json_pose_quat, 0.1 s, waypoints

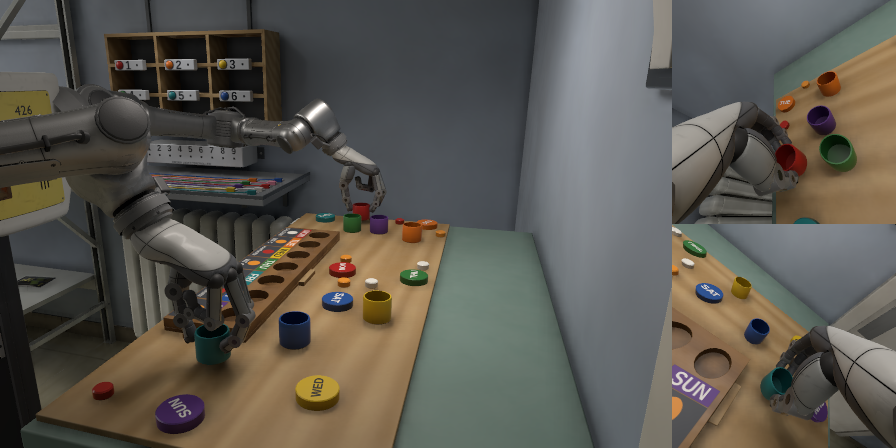R 631 -168 912, 0 0 -100, 100 5 0, 35, tips 14 24 134, 26 76 136, 6 75 136, -11 43 68. L 628 497 912, 0 0 -100, -95 -32 0, 36, tips 14 -24 134, 25 -76 135, 7 -76 135, -11 -44 68. Base. Camera 948 -630 1208, -31 91 -28, 95 32 0
{"right": {"position": [0.631, -0.168, 0.912], "rotation": [0.003, 0.688, 0.726, 0.000], "gripper": 0.035, "thumb": [0.014, 0.024, 0.134], "index": [0.026, 0.076, 0.136], "middle": [0.006, 0.075, 0.136], "ring": [-0.011, 0.043, 0.068]}, "left": {"position": [0.628, 0.497, 0.912], "rotation": [0.001, -0.811, 0.585, -0.001], "gripper": 0.036, "thumb": [0.014, -0.024, 0.134], "index": [0.025, -0.076, 0.135], "middle": [0.007, -0.076, 0.135], "ring": [-0.011, -0.044, 0.068]}, "base": [0.000, 0.000, 0.000]}

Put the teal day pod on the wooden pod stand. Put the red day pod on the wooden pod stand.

{"right": {"position": [0.620, -0.090, 0.936], "rotation": [0.003, 0.656, 0.755, -0.001], "gripper": 0.022, "thumb": [0.015, 0.034, 0.132], "index": [0.025, 0.070, 0.135], "middle": [0.006, 0.073, 0.135], "ring": [-0.011, 0.045, 0.063]}, "left": {"position": [0.619, 0.456, 0.951], "gripper": 0.022, "thumb": [0.015, -0.031, 0.133], "index": [0.025, -0.072, 0.135], "middle": [0.007, -0.072, 0.134], "ring": [-0.011, -0.044, 0.063]}}
